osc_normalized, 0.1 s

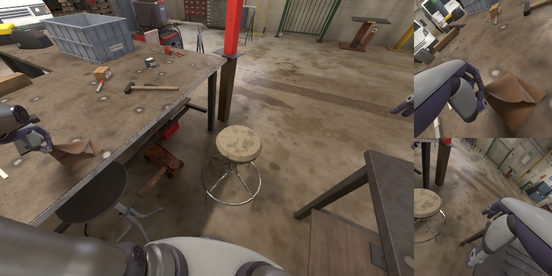R 353 -402 279, 0 0 -100, 93 -37 0, 106, tips 16 -12 136, 28 115 137, 5 116 138, -18 116 134. L 300 625 73, 3 -9 -99, -64 -76 5, 0, tips 17 -42 113, 23 -54 114, 5 -32 82, -11 -29 72. Camera 48 11 503, 67 10 -74, 15 -99 0

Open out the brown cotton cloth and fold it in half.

[0.000, 0.000, 0.000, 0.000, 0.000, 0.000, -1.00, 0.000, 0.000, 0.000, 0.000, 0.000, 0.000, 0.000, 0.000, 0.000, 0.000, 0.000, 0.000, 0.032, 0.075, 0.020, -0.011, 0.017, 0.090, 1.00, 0.000, 0.000, 0.000, 0.000, 0.000, 0.000, 0.000, 0.000, 0.000, 0.000, 0.000, 0.000]
